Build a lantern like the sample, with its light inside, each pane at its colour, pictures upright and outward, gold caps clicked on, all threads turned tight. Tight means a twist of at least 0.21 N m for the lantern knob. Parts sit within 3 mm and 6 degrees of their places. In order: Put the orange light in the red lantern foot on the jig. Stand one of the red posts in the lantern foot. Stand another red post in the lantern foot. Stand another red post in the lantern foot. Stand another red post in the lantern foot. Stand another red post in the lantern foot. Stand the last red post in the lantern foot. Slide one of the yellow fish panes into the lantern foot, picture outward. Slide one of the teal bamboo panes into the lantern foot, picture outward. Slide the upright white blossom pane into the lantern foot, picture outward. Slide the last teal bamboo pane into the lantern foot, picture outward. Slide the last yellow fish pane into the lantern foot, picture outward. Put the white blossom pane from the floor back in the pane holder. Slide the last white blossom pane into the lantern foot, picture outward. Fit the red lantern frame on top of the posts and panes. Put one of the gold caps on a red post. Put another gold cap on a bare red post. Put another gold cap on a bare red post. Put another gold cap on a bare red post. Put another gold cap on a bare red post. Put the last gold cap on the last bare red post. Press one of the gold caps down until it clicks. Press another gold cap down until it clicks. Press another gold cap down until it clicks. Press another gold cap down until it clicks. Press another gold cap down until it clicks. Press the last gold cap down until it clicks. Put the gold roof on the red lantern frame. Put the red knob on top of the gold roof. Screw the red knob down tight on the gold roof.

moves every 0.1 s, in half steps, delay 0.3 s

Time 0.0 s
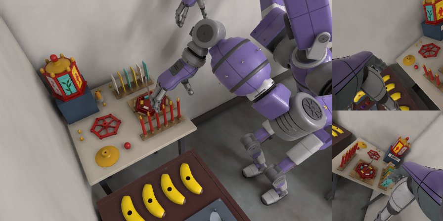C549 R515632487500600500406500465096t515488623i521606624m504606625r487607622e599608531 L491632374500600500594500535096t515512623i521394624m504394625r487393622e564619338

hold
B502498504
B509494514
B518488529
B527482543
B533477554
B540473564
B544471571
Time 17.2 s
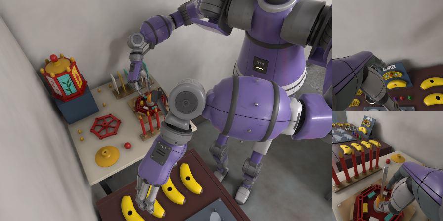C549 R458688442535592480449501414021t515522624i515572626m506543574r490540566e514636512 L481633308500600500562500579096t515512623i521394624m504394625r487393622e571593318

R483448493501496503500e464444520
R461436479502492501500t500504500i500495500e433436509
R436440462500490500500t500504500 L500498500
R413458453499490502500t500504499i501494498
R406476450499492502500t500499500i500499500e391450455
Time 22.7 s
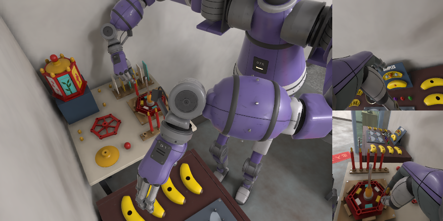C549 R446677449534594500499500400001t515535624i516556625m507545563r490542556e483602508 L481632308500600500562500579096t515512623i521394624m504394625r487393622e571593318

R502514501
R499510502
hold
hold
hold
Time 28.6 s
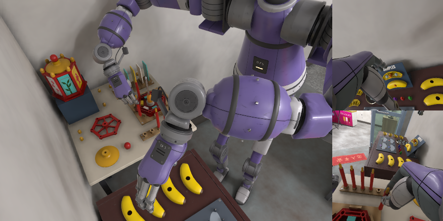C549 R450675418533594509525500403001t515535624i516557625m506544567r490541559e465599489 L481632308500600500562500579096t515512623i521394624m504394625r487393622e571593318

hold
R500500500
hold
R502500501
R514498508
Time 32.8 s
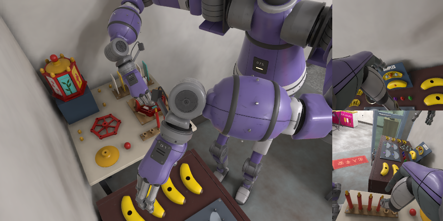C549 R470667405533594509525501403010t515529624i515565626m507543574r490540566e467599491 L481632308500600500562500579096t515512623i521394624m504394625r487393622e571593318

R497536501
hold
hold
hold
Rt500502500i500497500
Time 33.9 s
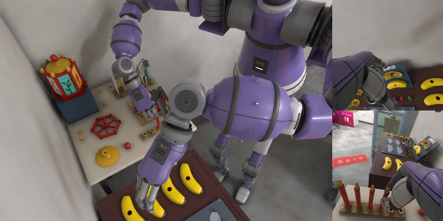C549 R471683404533594509526500403004t515533624i516560626m507543574r490540566e462601484 L481632308500600500562500579096t515512623i521394624m504394625r487393622e571593318

R500492500t501508497i501492496m500500498r500500498
R500472500t502512496i502489495m500500497r500500497
R497454503i502490496m500500497
R486462518i502489496m500500497r500500497
R475478533m500500497r500500497
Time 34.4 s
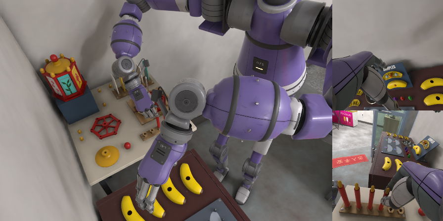C549 R471682404533594509525500403001t515534624i516557626m507543573r490540565e462601484 L481633308500600500562500579096t515512623i521394624m504394625r487393622e571593318

R464496546m500500497
R459508552m500500497r500501497
R464514544
R474512532m500500497r500501497
R486506518
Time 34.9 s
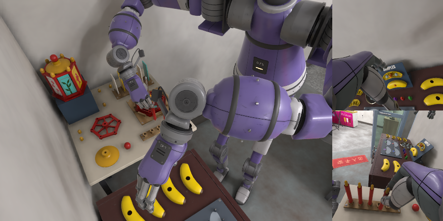C549 R466675410533594508525500403001t515534624i516556625m507544569r490540561e466600491 L481632308500600500562500579096t515512623i521394624m504394625r487393622e571593318

Rm500500497r500501498
hold
hold
R499500519m500501499r500501499
R498500536
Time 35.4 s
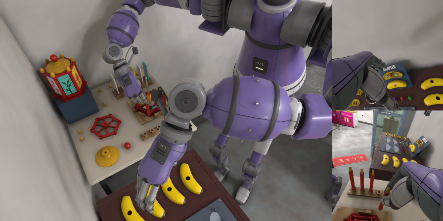C549 R461677417533594508525500403001t515534624i516556625m507544565r490542557e468599493 L481632308500600500562500579096t515512623i521394624m504394625r487393622e571593318

R499500539
R499500528
R500504515
R499508508
R501512503
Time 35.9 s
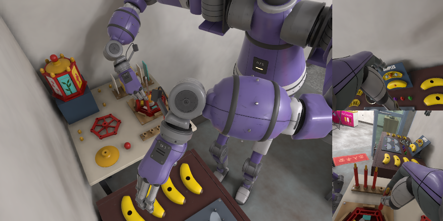C549 R461677423533594508525500403001t515534624i516556625m507545563r490543556e471599496 L481632308500600500562500579096t515512623i521394624m504394625r487393622e571593318

R500514500
R500510500
hold
hold
hold
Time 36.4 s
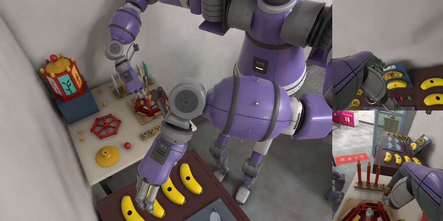C549 R461679425533594509525500403001t515534624i516556625m507545563r490543555e471599497 L481632308500600500562500579096t515512623i521394624m504394625r487393622e571593318

R500508500
R500516500
R500514500
R500506500
hold
hold
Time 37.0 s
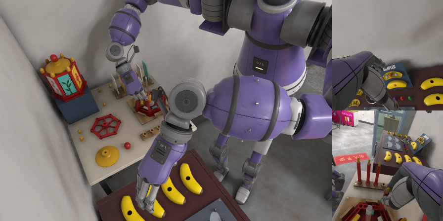C549 R461681425533594509525500403001t515534624i516556625m507545563r490543555e470599496 L481632308500600500562500579096t515512623i521394624m504394625r487393622e571593318

Rt501506498i501495498
R500502500500498500500t500499500i500499500
Ri500501500
R500500500t500498500i500501500
R500496500500502500500t500498500i500502500
R500490500t500497500i499503500
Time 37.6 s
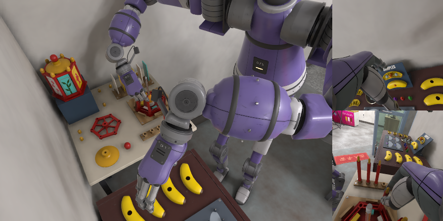C549 R461682425533594509526500403003t516533624i516557625m507545563r490543555e470599496 L481632308500600500562500579096t515512623i521394624m504394625r487393622e571593318

R500472500t500496500i499506500m500499504r500498504
R503454499t500498500r500497506
R511442489m499499508r500497507
R523442477r500499506
R540458460i500501500m500501504r500500504
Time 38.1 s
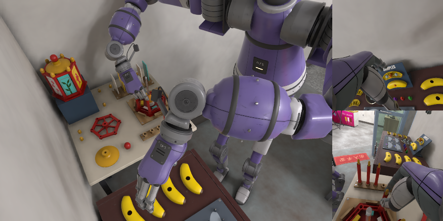C549 R461678425533594509525500403009t515529624i516562625m507544565r490542558e471599497 L481632308500600500562500579096t515512623i521394624m504394625r487393622e571593318

R555478447m500500502r500500503
R562500439m500500502
R558518444m500500502r500500501
R546538458m500500502
R529554473
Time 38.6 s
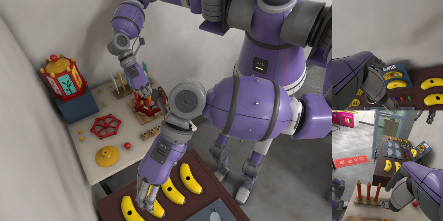C549 R470667416533594509525500403010t515529624i516565625m506544572r490540565e472598499 L481632308500600500562500579096t515512623i521394624m504394625r487393622e571593318

R514564488
R503560497
R500536500
R499514502
hold
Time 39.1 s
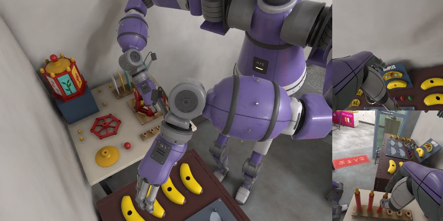C549 R479680408533594509525500403010t515529624i516565625m506543574r490540566e466600490 L481632308500600500562500579096t515512623i521394624m504394625r487393622e571593318

hold
Rt500502500i500497500
R497500501500498500500t500504500i500495500
R497500501500500500500i500495500
Rt499504500i500495500
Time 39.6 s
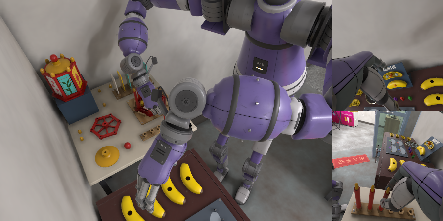C549 R479683408533594509525500403010t515529624i516565625m506543574r490540566e465601489 L481632308500600500562500579096t515512623i521394624m504394625r487393622e571593318

Rt499504500i500495500
Rt500504500i501495500
R500496500t500501500i500498500
R500490500t501505499i501494498m500500499r500500499
R500472500t501509497i501490496m500500497r500500497
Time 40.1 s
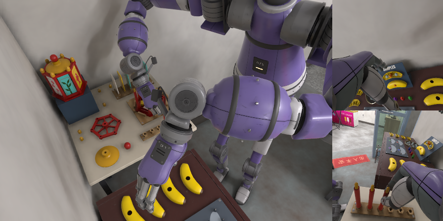C549 R479683408533594509525500403002t515534624i516559626m506543574r490540566e465601489 L481632308500600500562500579096t515512623i521394624m504394625r487393622e571593318

R500452504500502500500t501511496i502489496
R503438525500506500500t501511496m500500497r500500497
R505434550500514500500t501513496i502489496m500500497r500500497
R508452586501534498500m500500497
R506476615501556498500m500500497r500500497e637464618
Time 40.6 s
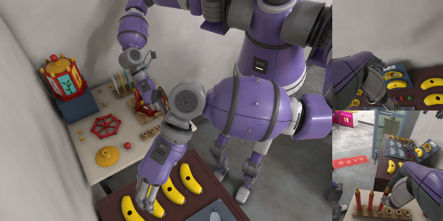C549 R479675409533594508524500403000t515535624i516557625m506543571r490540563e467600491 L481632308500600500562500579096t515512623i521394624m504394625r487393622e571593318

R497492627500566500500e658464605
R484498626500570500500t501511497i502488496m500500497r500501497e659468577
R463500621501570498500e640476550
R442504612503570499500e611486529
R430514605502566501500t501512496m500500497r500501498e576498516
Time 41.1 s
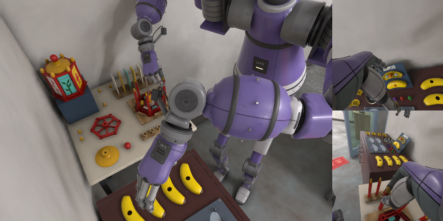C549 R479666435533594493481500402000t515535624i516557625m507544567r490540559e495591516 L481632308500600500562500579096t515512623i521394624m504394625r487393622e571593318

R432528591502556501500
R448544563502534501500
R472552532500512500500m500501499r500502499
R486534512
R497512503502500501500
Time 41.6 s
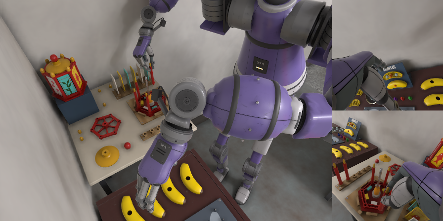C549 R464671462525594476430500429000t515535624i516557626m507544563r490542556e522589524 L481632308500600500562500579096t515512623i521394624m504394625r487393622e571593318

hold
hold
R500500480
R498500464
R498500464
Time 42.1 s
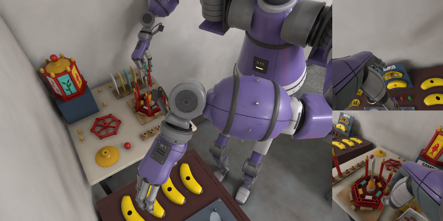C549 R461677464524594476428500430001t515535624i516557626m507545563r490544555e520594524 L481632308500600500562500579096t515512623i521394624m504394625r487393622e571593318

R498500473
R500504485
R500508494
R499512497
R500514500
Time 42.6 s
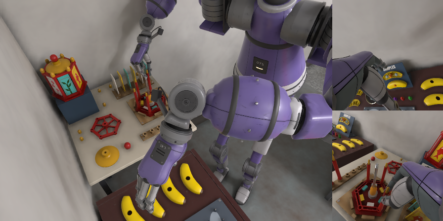C549 R461677457524594476429501430001t515535624i516557626m507545563r490544555e515591523 L481632308500600500562500579096t515512623i521394624m504394625r487393622e571593318

R500510500
Rt502512496
hold
hold
R500508500
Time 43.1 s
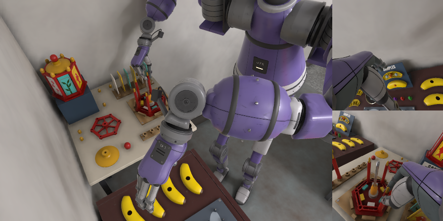C549 R461680457524594476428501430001t515535624i516557626m507545563r490544555e513593523 L481632308500600500562500579096t515512623i521394624m504394625r487393622e571593318

R502516501
R500512500
hold
hold
hold
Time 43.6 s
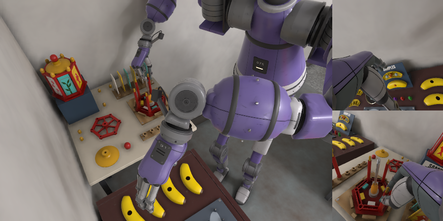C549 R461682457524594476429501430001t515535624i516557626m507545563r490544555e513594523 L481632308500600500562500579096t515512623i521394624m504394625r487393622e571593318

R500500500500498500500t501506498i501494498
Rt500501500i500499500
Rt500499500i500501500
Rt500499500i500502500
R500498500t500498500i500502500
R500490500500502500500t500497500i499503500
R502472501t500495500i499506500m500499504r500498504
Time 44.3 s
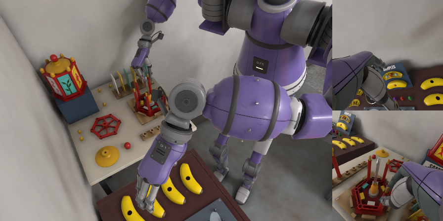C549 R461682457524594476429500429003t515533625i516558626m507545563r490544555e512594523 L481632308500600500562500579096t515512623i521394624m504394625r487393622e571593318

R503452499500496500500t500497500r500499505
R508430492500474500500m500499508r500499505
R520422482500452500500r500499506
R551442461498436499500
R579468440499428497500m500500502r500499504
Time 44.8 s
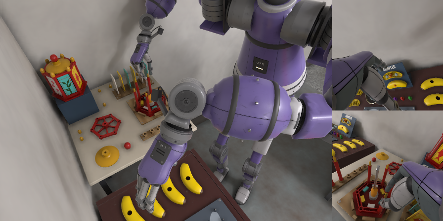C549 R461674456525594477431501427010t515529624i516564626m507544566r490542559e514591523 L481632308500600500562500579096t515512623i521394624m504394625r487393622e571593318

R589486422501424498500m500500502r500499502
R584496414500424500500m499500502
R559500399498424499500m499500502
R538502384499424497500
R520514380499426497500
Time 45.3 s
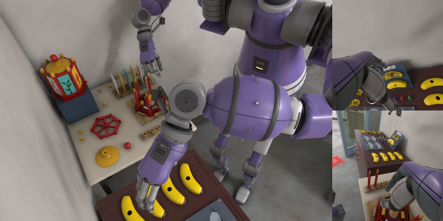C549 R478663443533594496487501401011t515529624i515565626m507543572r490541565e509590522 L481632308500600500562500579096t515512623i521394624m504394625r487393622e571593318

R514528384498426499500
R509554421500434500500
R507574462500444500500
R504578486498466499500
R501564498
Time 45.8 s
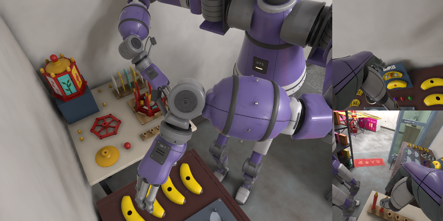C549 R486667414529594519554500416011t515529624i516565626m506543574r490540566e470598496 L481633308500600500562500579096t515512623i521394624m504394625r487393622e571593318

R499538502
R500512500499500502500
R500502500
hold
Rt500503500i500495500
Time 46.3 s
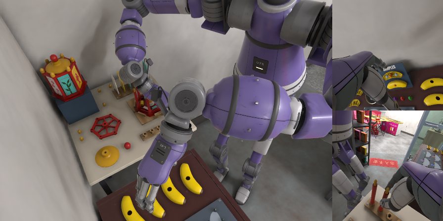C549 R486683412525594524570500429011t515529624i516565626m506543574r490540566e460604479 L481632308500600500562500579096t515512623i521394624m504394625r487393622e571593318

R499498502t500505500i500493500
R499498502499502502500t500505500i501493500
Rt500505500i501492500
Rt500505500i501493500
Rt500502499i500496498
Rt500506498i501492497m500500499r500500499
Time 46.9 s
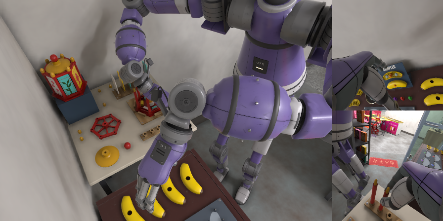C549 R486683412524594524570500428004t515533625i516559626m506543574r490540566e460604480 L481632308500600500562500579096t515512623i521394624m504394625r487393622e571593318

R499498502t501511496i502489495m501500497r500500497
R499492502t501513496i502489496
R500472500t501513496i502488496m500500497r500500497
R500454504500498500500m500500497r500500497
R496456535500492500500m500500497
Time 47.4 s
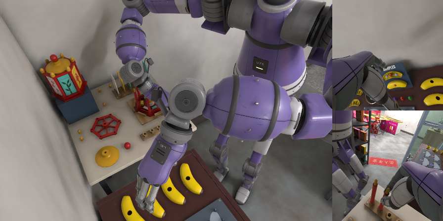C549 R486683412524594524570500428001t515534624i516556626m506543573r490540564e461604480 L481633308500600500562500579096t515512623i521394624m504394625r487393622e571593318

R490472570500486500500m500500497r500500497
R487486594501482498500
R488496606503480499500t502512496m500500497r500501497
R487502609502480501500e544488562
R486508607500480500500m500500497r500501498e545490553
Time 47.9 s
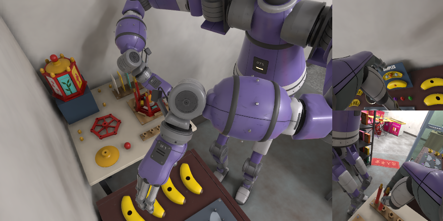C549 R485674419522594524573500432000t515534624i517556626m506543568r490540560e465600488 L481633308500600500562500579096t515512623i521394624m504394625r487393622e571593318

R489516589501482498500e534494538
R492520566503486499500
R495516537502492501500i502487495m500501499r500502499
hold
R499500502
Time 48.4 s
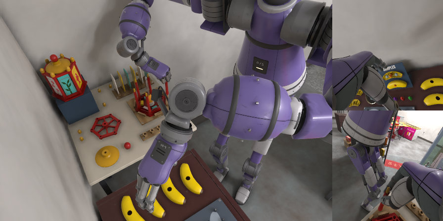C549 R482675447518594528584500446000t515535624i517556626m506543564r490542557e476596502 L481632308500600500562500579096t515512623i521394624m504394625r487393622e571593318

hold
R496500498
R485502489
R473502482
R471500481
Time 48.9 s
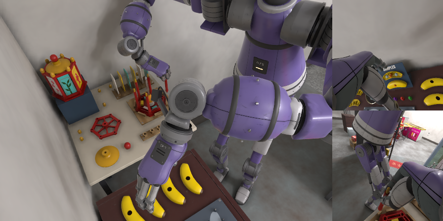C549 R481677451517594529586500449001t515535624i517556626m506544563r490543556e477596504 L481632308500600500562500579096t515512623i521394624m504394625r487393622e571593318

R478500484
R487504490
R495508496
R498512499
R499514502t503512497m500501499
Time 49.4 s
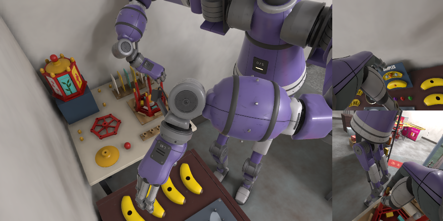C549 R476677448517594529586500449001t515535624i517556626m506544563r490543555e474597500 L481632308500600500562500579096t515512623i521394624m504394625r487393622e571593318

R500510500
hold
R500500500
hold
R500502500
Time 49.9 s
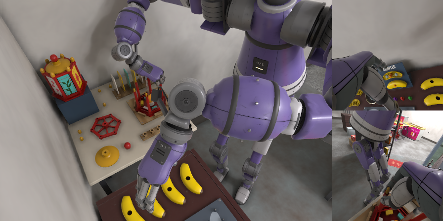C549 R475680447517594529586500449001t516534624i517556626m506545563r490543555e472598498 L481632308500600500562500579096t515512623i521394624m504394625r487393622e571593318

R500508500
R500514500
R500512500
hold
hold
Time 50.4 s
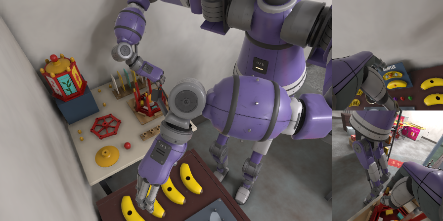C549 R475680447517594529586500449001t517534625i517556626m506545562r490543555e472598498 L481632308500600500562500579096t515512623i521394624m504394625r487393622e571593318

R500500500500498500500t501509497i501491497
Rt500503499i500497499
R500502500500498500500t500499500i500501500
R500500500t500499500i500501500
R500496500t500498500i500502500
R500490500500502500500t500498500i500502500
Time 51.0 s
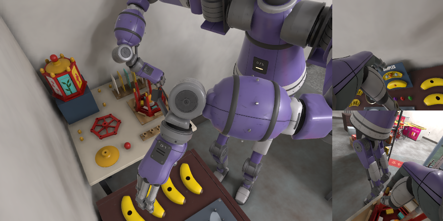C549 R475682447517594529586500450002t517534625i517556626m506545562r490543555e471598497 L481632308500600500562500579096t515512623i521394624m504394625r487393622e571593318

R500472500t500495500i499507500m500500502r500499502
R500452500t499495500m500497504r500499505
R505432493t499498500m500497506r500499505
R512426481i499502500m500499504r500499505
R529440451i499501499m500500503r500499505
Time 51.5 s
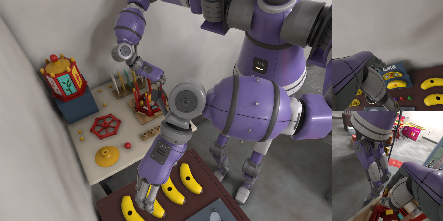C549 R475679447517594529586500449007t516530625i517560626m506545563r490543556e472598498 L481632308500600500562500579096t515512623i521394624m504394625r487393622e571593318

R544464425501500498500i499500499m500500502r500499504
R551484413m500500502r500499503
R556498408m500500502r500499502
R555514410m500500502
R551532419m500500502
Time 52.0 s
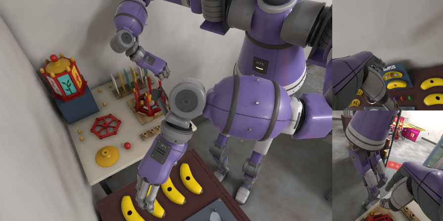C549 R481664438516594529586501449011t516528625i516565625m507543569r490541564e472597498 L481632308500600500562500579096t515512623i521394624m504394625r487393622e571593318

R534556445m500500502
R515574474m500500502e480518455
R506578492
R500564500m500501502
R499542502
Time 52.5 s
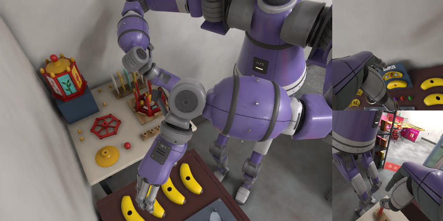C549 R493669417517594530586501450011t516528625i515565625m507543572r490540566e461602481 L481632308500600500562500579096t515512623i521394624m504394625r487393622e571593318

hold
hold
hold
R499500502500498500500t499506500i500496500
hold
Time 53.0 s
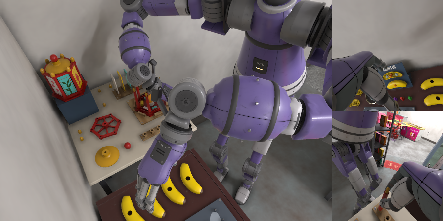C549 R494683416517594530586500449011t516528625i515565625m507543574r490540566e459605476 L481632308500600500562500579096t515512623i521394624m504394625r487393622e571593318

Rt500506500i500496500
Rt500506500i500495500
R500500500500502500500t500505500
R500498500
R500496500t501505498i501496498m500500499
